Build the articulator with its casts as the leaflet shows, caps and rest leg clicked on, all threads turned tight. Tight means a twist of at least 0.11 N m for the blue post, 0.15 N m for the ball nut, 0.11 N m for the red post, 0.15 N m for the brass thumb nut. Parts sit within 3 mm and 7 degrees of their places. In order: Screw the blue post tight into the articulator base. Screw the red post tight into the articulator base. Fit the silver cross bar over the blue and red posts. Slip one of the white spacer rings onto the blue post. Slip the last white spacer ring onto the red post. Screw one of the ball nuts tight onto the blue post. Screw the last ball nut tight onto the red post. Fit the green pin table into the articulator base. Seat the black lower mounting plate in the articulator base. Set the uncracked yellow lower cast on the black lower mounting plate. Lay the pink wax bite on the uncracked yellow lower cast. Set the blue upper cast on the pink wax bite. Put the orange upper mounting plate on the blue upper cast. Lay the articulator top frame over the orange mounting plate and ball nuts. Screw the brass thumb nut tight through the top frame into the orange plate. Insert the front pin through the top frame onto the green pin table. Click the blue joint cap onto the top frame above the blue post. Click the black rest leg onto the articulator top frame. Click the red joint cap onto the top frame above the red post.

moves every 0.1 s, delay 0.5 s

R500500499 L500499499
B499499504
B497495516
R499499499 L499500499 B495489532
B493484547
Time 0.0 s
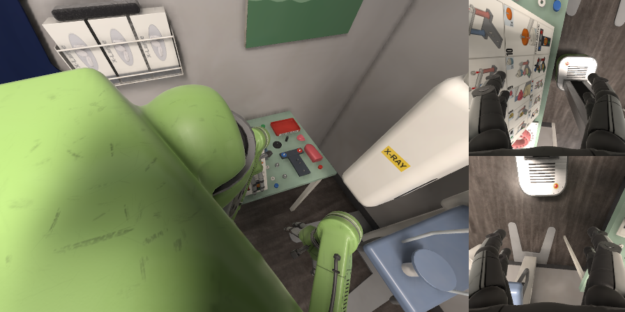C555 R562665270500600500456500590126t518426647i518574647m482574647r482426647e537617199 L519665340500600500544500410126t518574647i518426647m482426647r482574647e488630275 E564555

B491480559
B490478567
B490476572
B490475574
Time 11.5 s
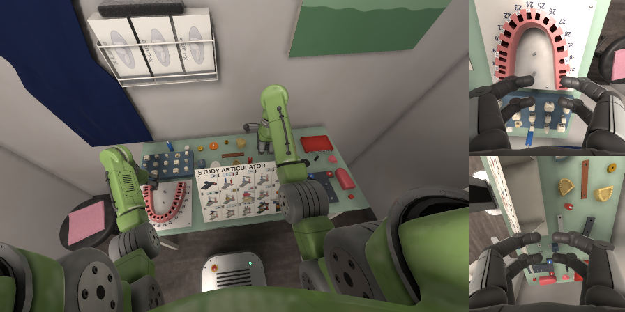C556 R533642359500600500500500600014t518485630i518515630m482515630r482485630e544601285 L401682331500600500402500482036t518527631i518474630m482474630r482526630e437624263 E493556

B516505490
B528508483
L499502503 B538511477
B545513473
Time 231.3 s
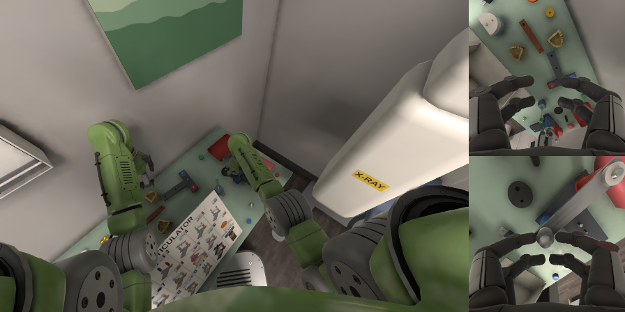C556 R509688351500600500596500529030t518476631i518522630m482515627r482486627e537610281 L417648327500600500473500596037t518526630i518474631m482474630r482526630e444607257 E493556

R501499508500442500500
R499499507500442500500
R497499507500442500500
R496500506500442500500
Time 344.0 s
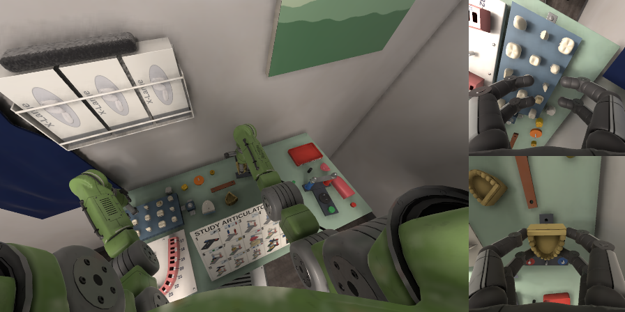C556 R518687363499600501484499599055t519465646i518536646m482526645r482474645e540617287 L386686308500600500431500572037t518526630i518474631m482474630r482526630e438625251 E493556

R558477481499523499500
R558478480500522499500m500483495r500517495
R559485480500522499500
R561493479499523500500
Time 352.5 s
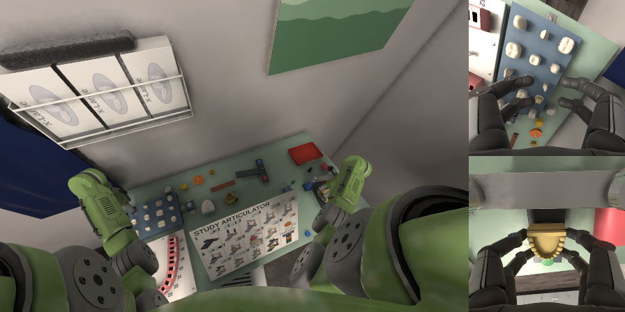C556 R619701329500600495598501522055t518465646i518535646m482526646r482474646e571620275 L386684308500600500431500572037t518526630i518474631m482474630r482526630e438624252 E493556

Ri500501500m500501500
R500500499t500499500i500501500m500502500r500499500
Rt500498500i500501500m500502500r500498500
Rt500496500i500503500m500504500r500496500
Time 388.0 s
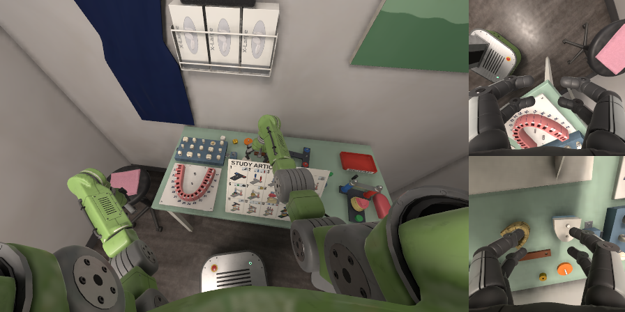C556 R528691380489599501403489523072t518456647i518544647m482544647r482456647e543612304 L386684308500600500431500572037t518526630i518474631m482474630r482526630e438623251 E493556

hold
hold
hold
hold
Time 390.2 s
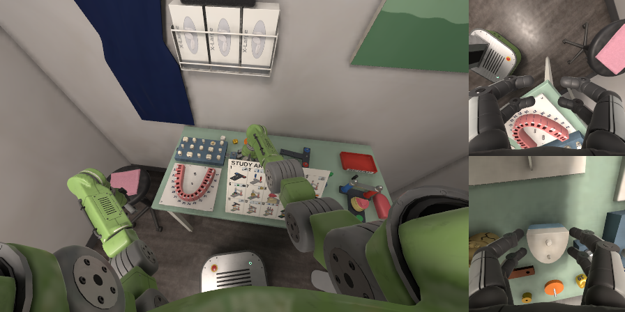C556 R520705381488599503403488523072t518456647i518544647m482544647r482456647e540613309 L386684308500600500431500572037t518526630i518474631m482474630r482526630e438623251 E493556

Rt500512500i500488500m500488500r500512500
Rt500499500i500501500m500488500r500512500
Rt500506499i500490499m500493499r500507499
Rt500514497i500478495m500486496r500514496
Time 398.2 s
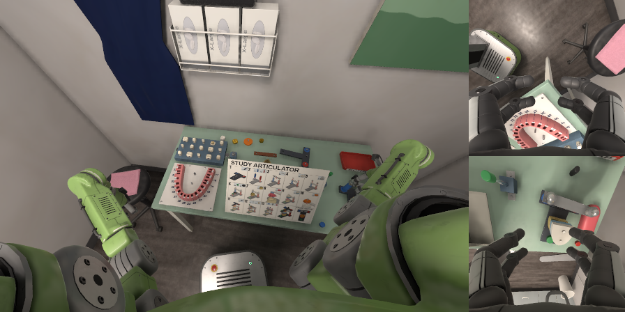C556 R639663325510600499599491513070t519457646i518543647m482543647r482457647e575603274 L386684308500600500431500572037t518526630i518474631m482474630r482526630e438622252 E493556

R443487522498468503500
R440496523498468502500
R439501524498468502500
R440503524498468503500
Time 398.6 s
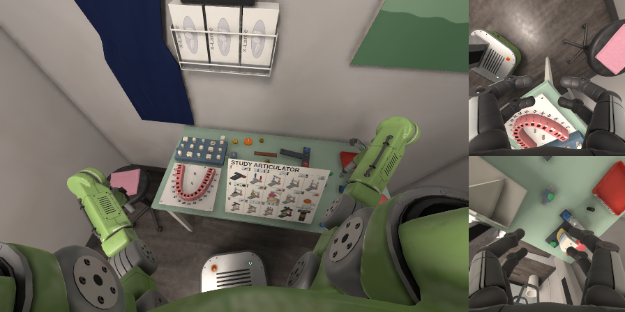C556 R619647334508600500583494555070t519457646i518543647m482543647r482457647e567599274 L386683308500600500431500572037t518526630i518474631m482474630r482526630e438622252 E493556

R441506524499468503500
R442512523499468503500
R442518523499468503500
R443521522500468502500
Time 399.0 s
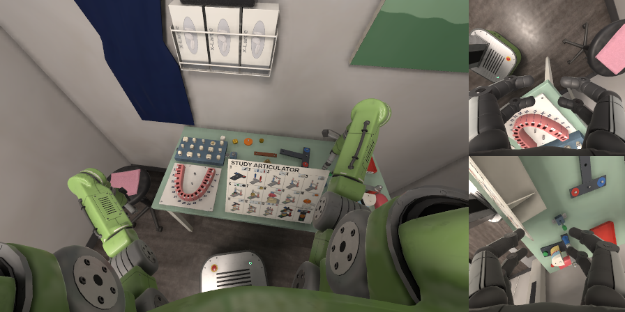C556 R595642344506600500550497587070t519457646i518543647m482543647r482457647e560599276 L386684308500600500431500572037t518526630i518474631m482474630r482526630e438623252 E493556

R445521522501469502500
R452519519501473502500
R461516515500478502500
R472511510500484502500
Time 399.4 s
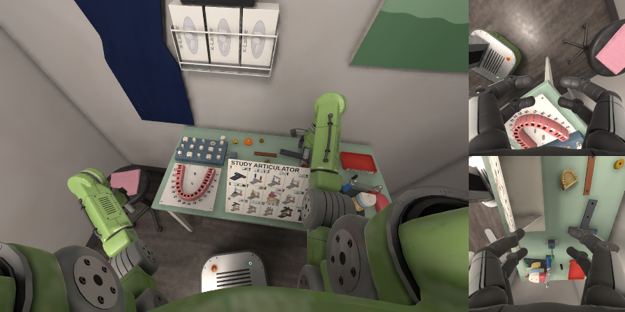C556 R571646354503600499506501600070t519457646i518543647m482543647r482457647e554601281 L386684308500600500431500572037t518526630i518474631m482474630r482526630e438623252 E493556

R483507506501490501500
R493503502501495501500
hold
hold
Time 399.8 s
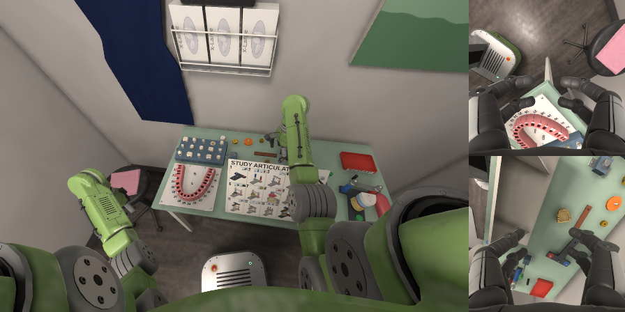C556 R549655363501600500465501594070t519457646i518543647m482543647r482457647e549605287 L386684308500600500431500572037t518526630i518474631m482474630r482526630e438623251 E493556

hold
hold
hold
R502500499
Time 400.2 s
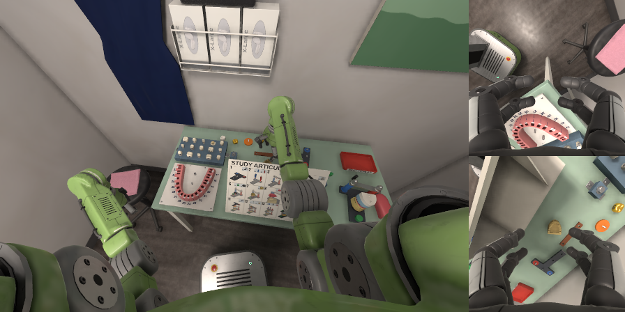C556 R543658365500600500453500588070t519457646i518543647m482543647r482457647e547606289 L386684308500600500431500572037t518526630i518474631m482474630r482526630e438623251 E493556

hold
hold
R501499499
hold
hold
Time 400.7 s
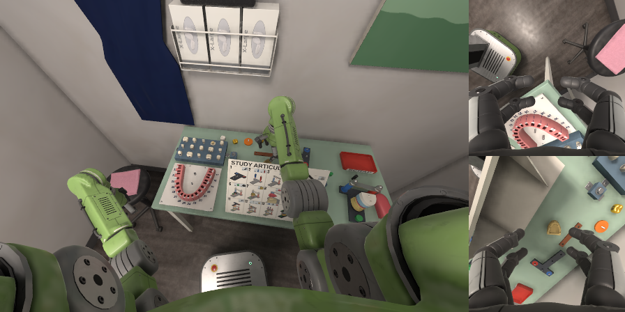C556 R543658365500600500453500588070t519457646i518543647m482543647r482457647e547606289 L386684308500600500431500572037t518526630i518474631m482474630r482526630e438623251 E493556

Rt500498501i500501501m500502501r500498501
Rt500491502i500509502m500509502r500491502
Rt500480502i500520502m500520502r500480502
Rt500474500i500526500m500526500r500474500
Ri500521498m500522498r500478498
Rt500489498
hold
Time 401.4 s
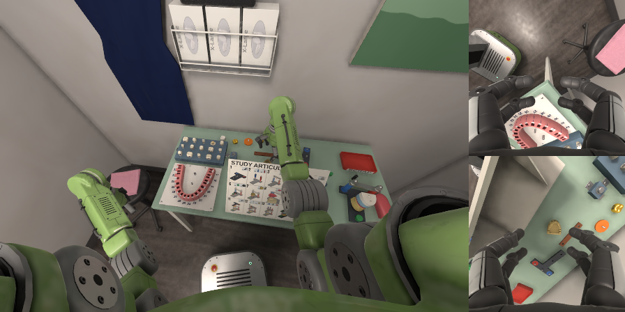C556 R543658365500600500453500588076t519454648i518546648m482546648r482454648e547606289 L386684308500600500431500572037t518526630i518474631m482474630r482526630e438623251 E493556

Rt500498499i500502499
hold
B502500499
B508500495
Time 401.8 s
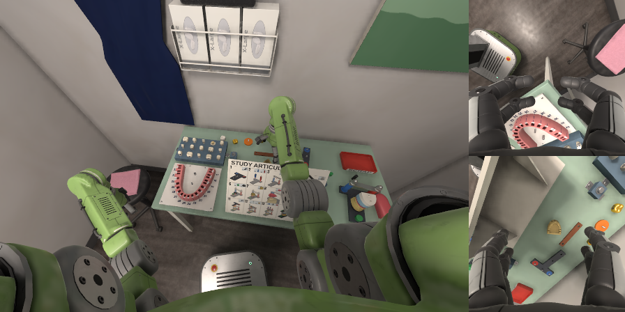C556 R543658365500600500453500588126t519428648i518572647m482572647r482427647e547606289 L386684308500600500431500572037t518526630i518474631m482474630r482526630e438623251 E493556

B517500490
B526500485
B535500480
B542500476
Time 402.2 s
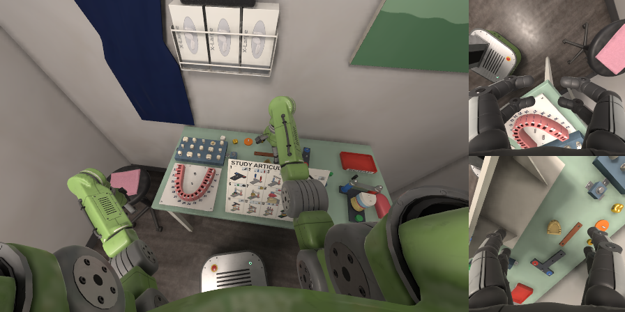C556 R543658366500600500453500588126t519426647i518574646m482574647r482426647e547606289 L386684308500600500431500572037t518526630i518474631m482474630r482526630e438623252 E493556

B548499473
B551499471
B554499469
B554499468
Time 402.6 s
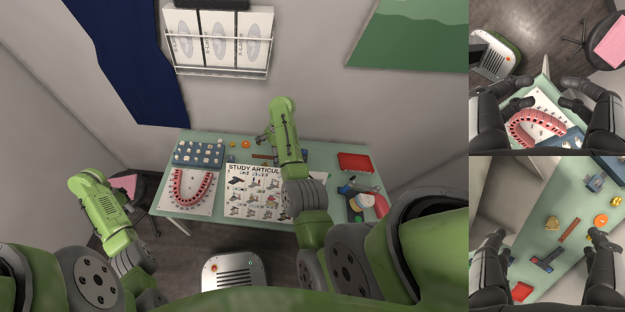C555 R543657367500600500453500588126t519426647i518574646m482574647r482426647e547606291 L386683309500600500431500572037t518526630i518474631m482474630r482526630e438623254 E493556

B554498469
B551498471
B547499473
B542500476
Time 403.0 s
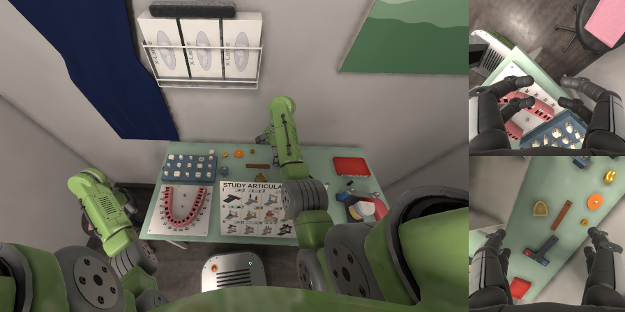C556 R543658366500600500453500588126t519426647i518574646m482574647r482426647e548606289 L386684308500600500431500572037t518526630i518474631m482474630r482526630e438623251 E493556

B535500480
B527500484
B518500489
B509500495
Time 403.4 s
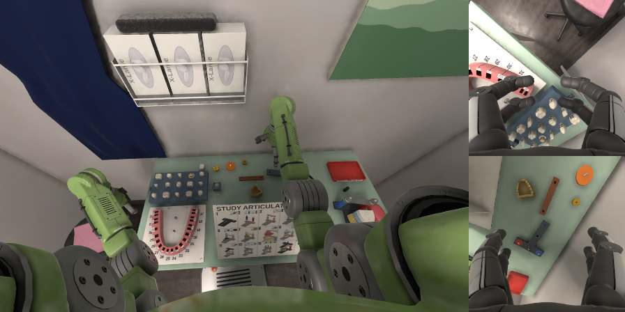C556 R543658365500600500453500588126t519426647i518574646m482574647r482426647e548606288 L386684308500600500431500572037t518526630i518474631m482474630r482526630e438623250 E493556

hold
hold
hold
hold
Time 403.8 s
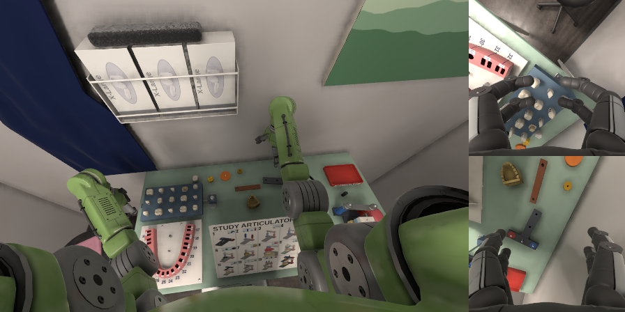C556 R543658364500600500453500588126t519426647i518574646m482574647r482426647e548606287 L386684307500600500431500572037t518526630i518474631m482474630r482526630e439623249 E493556

hold
hold
hold
hold
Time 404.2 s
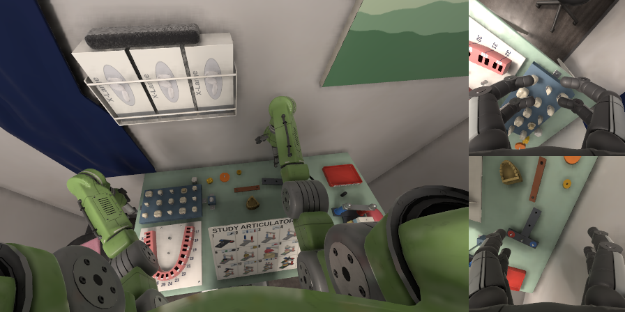C555 R543657366500600500453500588126t519426647i518574646m482574647r482426647e547606290 L386683308500600500431500572037t518526630i518474631m482474630r482526630e438623252 E493556

hold
R497500494t500504500i500495500m500496500r500504500
R492502490500501500500t500510500i500490500m500491500r500509500
R483506482500502500500t500512500i500488500m500489500r500511500
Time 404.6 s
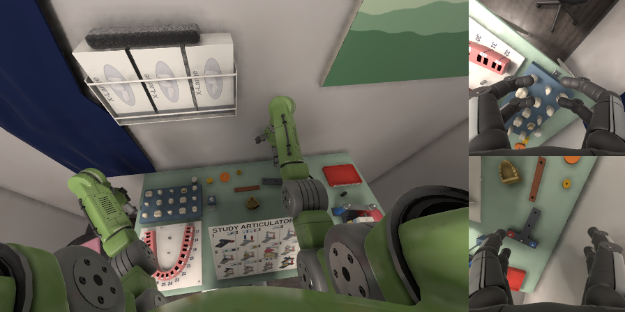C556 R543658365500600500453500588126t519426647i518574646m482574647r482426647e547606289 L386684308500600500431500572037t518526630i518474631m482474630r482526630e438623251 E493556

R476508474500503500500t500510500i500488500m500490499r500510499
R469510467500503500500t500507500i500488500m500490499r500510499
R465509464500503500500t500505500i500488500m500489500r500511500
R460508467500501500500t500505500i500488500m500488500r500512500
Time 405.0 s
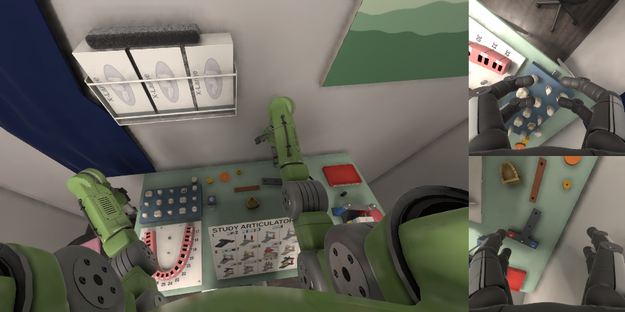C556 R541658364500600500453500588121t519431647i518568647m482569647r482431647e547606288 L386684308500600500431500572037t518526630i518474631m482474630r482526630e438623251 E493556

R456506474500498501500t500506499i500488496m500488499r500512499
R452504481499496501500t500507500i500489494m500489495r500512495
R449502486499494501500t500508499i500494495m500495498r500505498
R448500489500490500500t500509499i500498497m500495495r500505495
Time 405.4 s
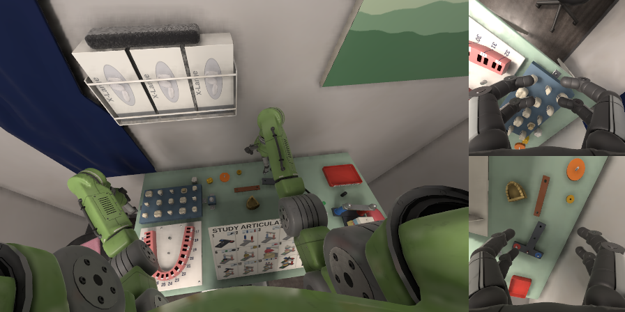C556 R529662351500600500457500590094t519443647i518553647m482555647r482444646e544609276 L386684308500600500431500572037t518526630i518474631m482474630r482526630e438623251 E493556

R448500490500487500500t500509495
R448500491500484501500t500499501i500496499m500495499r500505499e479501511 Le500499500
R448499492500481501500t500506502i500488498m500488497r500512497e477500512
R448499493500480501500t500503497i500499500m500501500r500499500e474498513 Le500499501
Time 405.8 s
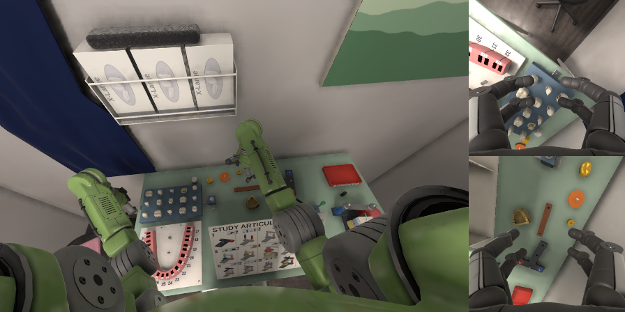C555 R509664343500600500452500588072t519451647i518539642m482542644r482459643e539609273 L386684309500600500431500572037t518526630i518474631m482474630r482526630e438623252 E493556

R448499493500480501500t500510496i500494499m500494498r500506498
R449499493500480501500t500513495i500488497m500488497r500512497
R452503494500480501500t500498497i500506500m500505500r500495500
R467518495500484501500t500494498m500509501r500491501
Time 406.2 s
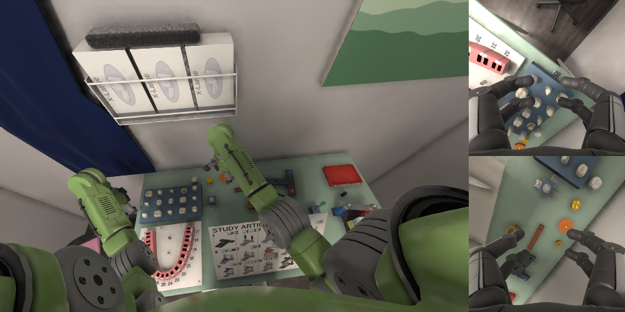C556 R487664340501600500434500575062t519457646i518535640m482536641r482465641e530608276 L386683308500600500431500572037t518526630i518474631m482474630r482526630e439622251 E493556

R487534497500489501500
R511538508
R527534521501500501500
R535531528501503501500
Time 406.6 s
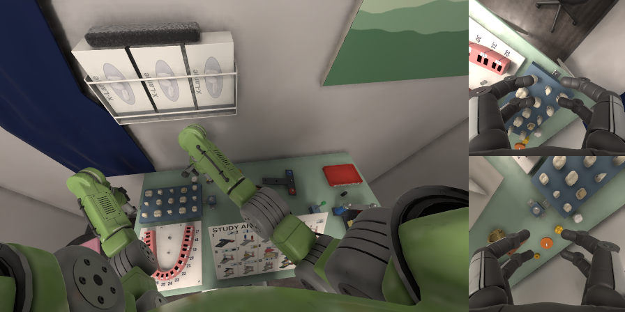C556 R465664337501600500415501553042t519469641i518527638m482528639r482472639e518605281 L386683308500600500431500572037t518526630i518474631m482474630r482526630e439622251 E493556

R535530529500503501500
R535530529500503501500
R534529528
R532526525501502500500
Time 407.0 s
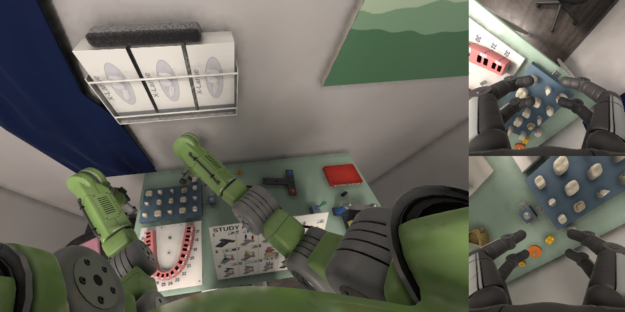C556 R466678341501600500410501544062t519461640i518539640m482539640r482461640e518611284 L386683308500600500431500572037t518526630i518474631m482474630r482526630e439622252 E493556

R528522522501502500500 L501499499
R520516515501502500500
R513510509
R507504504
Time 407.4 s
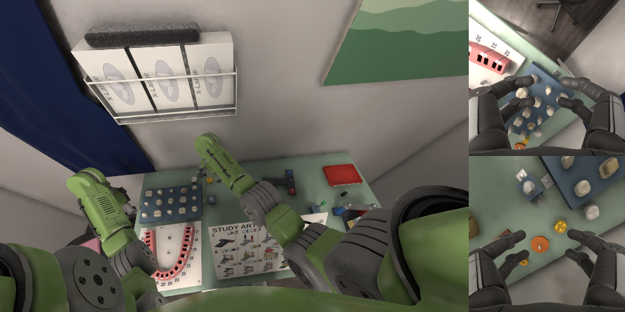C556 R480691353500600499412500548062t519461640i518539640m482539640r482461640e522614290 L386683308500600500431500572037t518526630i518474631m482474630r482526630e439622251 E493556

hold
hold
hold
hold
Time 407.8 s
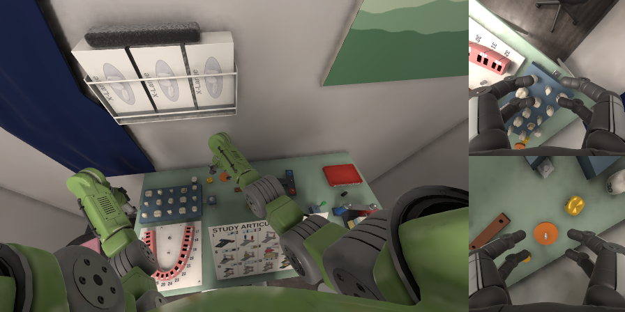C556 R488698360500600499413500550062t519461640i518539640m482539640r482461640e524615295 L386683308500600500431500572037t518526630i518474631m482474630r482526630e439622251 E493556

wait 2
R501503499e498493503 Le499494501
R500508499
R500516499
R501524498
R501522499
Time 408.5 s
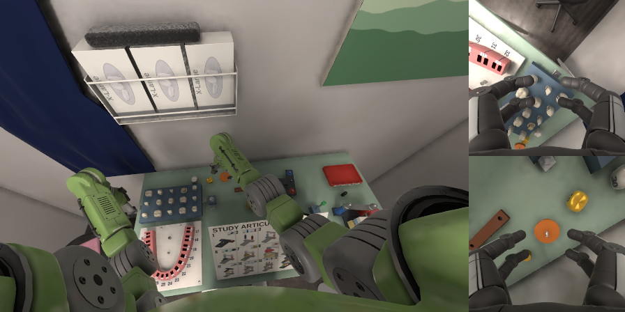C556 R489699361500600500413500550062t519461640i518539640m482539640r482461640e524615295 L386683308500600500431500572037t518526630i518474631m482474630r482526630e439622251 E493556

R502519499
R502514499
R501509499
hold
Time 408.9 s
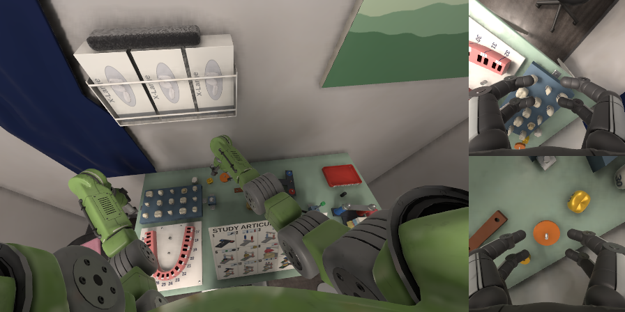C556 R488705361500600500413500550062t519461640i518539640m482539640r482461640e523615298 L386685308500600500431500572037t518526630i518474631m482474630r482526630e439622251 E493556

hold
hold
R501501499t500502498i500497496m500498496r500502496 L505496501500502499500t500502500i500498500m500497500r500503500
R501503499t500507493i500491491m500492491r500508491 L511492504500505497500t500506500i500494500m500494500r500506500
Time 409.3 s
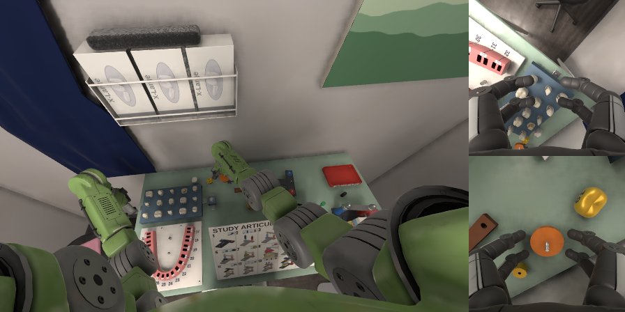C556 R489713361500600500413500550062t519461640i518539640m482539640r482461640e522615300 L386684308500600500431500572037t518526630i518474631m482474630r482526630e439622251 E493556

R502504499t500512491i500488491m500488491r500512491 L522488510500509495500
R502504499i500489495m500489495r500511495 L533485516500513493500r500504500
R501503499t500506497i500491498m500490498r500506499 L545484521500517490500
R501503498t500500504i500496499m500500499r500501500 L553486525500520487500
